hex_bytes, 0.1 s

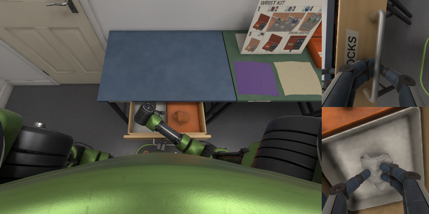R -61 833 265, 0 100 0, -21 0 -98, 19, tips 0 -18 145, 12 17 146, -12 18 146. L 18 869 101, 26 55 79, 1 82 -57, 0, tips 0 5 143, 12 -1 143, -12 2 142. Base. Head 0 69. Camera 895, 0 93 36, 100 0 0

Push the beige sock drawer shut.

803809859800800800D058007DE7FF8008347FB80081E7FE800800800800800800FFF800800800800800800800800800800800800800800
